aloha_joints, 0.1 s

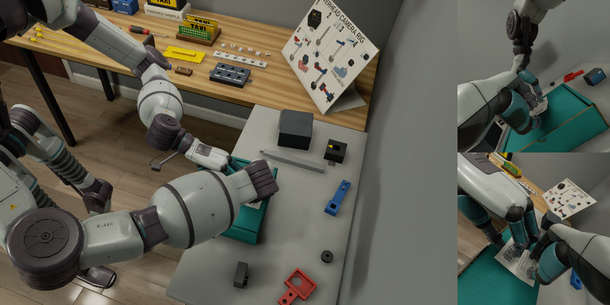R joints 91 27 -93 76 107 -51 -51, 753 20 85, 1 -1 -100, 4 100 -1, 19, tips 21 38 153, 30 78 154, 6 78 154. L joints 42 30 -55 117 -18 -70 60, 675 19 100, 50 1 -86, -86 8 -50, 21, tips 22 -35 153, 30 -76 154, 5 -77 155. Torso joints 528. Base. Camera 833 -576 1008, -17 61 -78, 96 27 0
[0.738, 0.517, -0.953, 2.045, -0.310, -1.220, 1.040, 0.18, 0.022, -0.035, 0.153, 0.030, -0.076, 0.154, 0.005, -0.077, 0.155, 1.591, 0.477, -1.617, 1.319, 1.874, -0.887, -0.881, 0.16, 0.021, 0.038, 0.153, 0.030, 0.078, 0.154, 0.006, 0.078, 0.154, 0.528, 0.000, 0.000, 0.000]

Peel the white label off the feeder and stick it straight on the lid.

[0.793, 0.498, -0.920, 2.035, -0.106, -1.317, 0.955, 0.21, 0.022, -0.032, 0.153, 0.030, -0.077, 0.154, 0.005, -0.078, 0.155, 1.581, 0.478, -1.614, 1.315, 1.876, -0.879, -0.896, 0.17, 0.021, 0.037, 0.153, 0.030, 0.079, 0.155, 0.006, 0.078, 0.154, 0.527, 0.000, 0.000, 0.000]
